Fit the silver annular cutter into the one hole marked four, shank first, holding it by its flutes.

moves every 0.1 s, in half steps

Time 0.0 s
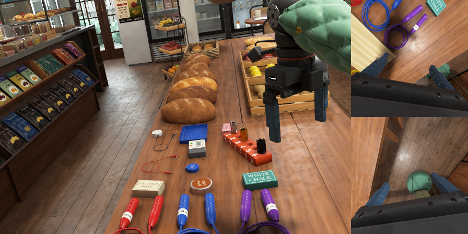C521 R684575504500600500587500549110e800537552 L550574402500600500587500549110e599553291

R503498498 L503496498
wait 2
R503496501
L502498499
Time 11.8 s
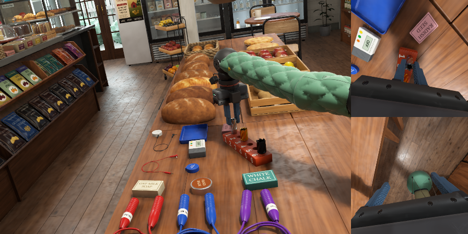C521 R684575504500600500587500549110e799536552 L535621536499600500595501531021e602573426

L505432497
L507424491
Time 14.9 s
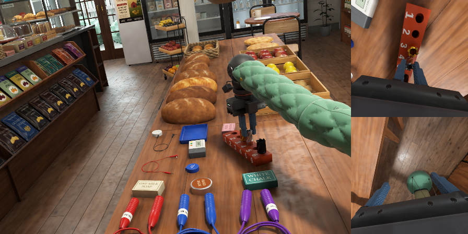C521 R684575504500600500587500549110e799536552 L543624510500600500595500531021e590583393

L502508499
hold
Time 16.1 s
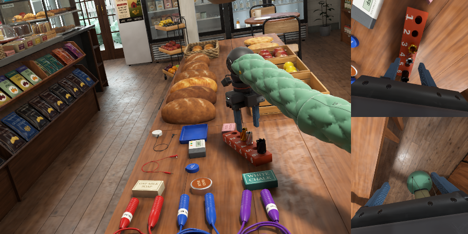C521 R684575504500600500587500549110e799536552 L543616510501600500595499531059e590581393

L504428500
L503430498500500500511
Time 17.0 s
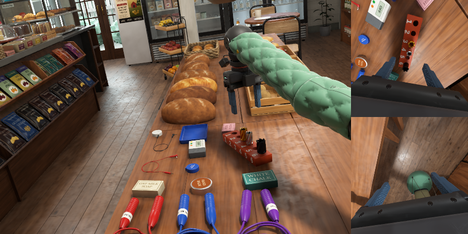C521 R684575504500600500587500549110e799536552 L543602510501600500595499531072e588574394

hold
L505494497
hold
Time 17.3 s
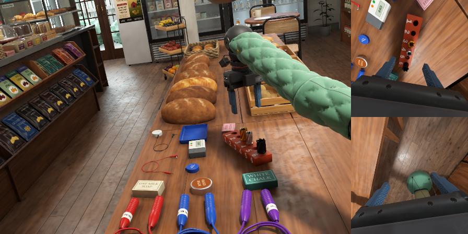C521 R684575504500600500587500549110e799536552 L543602510501600500595499531072e588574394

hold
hold
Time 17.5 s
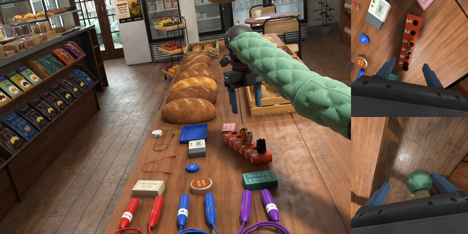C521 R684575504500600500587500549110e799536552 L544602510501600500595499531072e588574394

hold
hold
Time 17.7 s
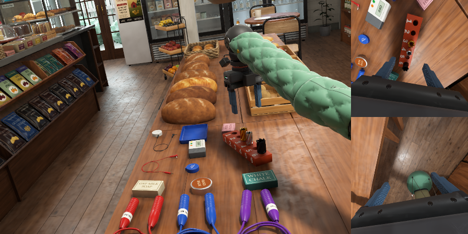C521 R684575504500600500587500549110e799536552 L543602510501600500595499531072e588574394

hold
hold
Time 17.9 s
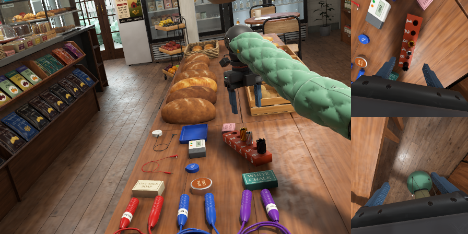C521 R684575504500600500587500549110e799536552 L544602510501600500595499531072e588574394

hold
hold
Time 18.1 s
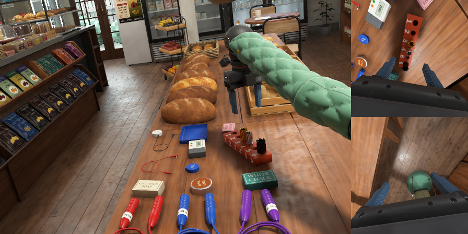C521 R684575504500600500587500549110e799536552 L544602510501600500595499531072e588574394

done
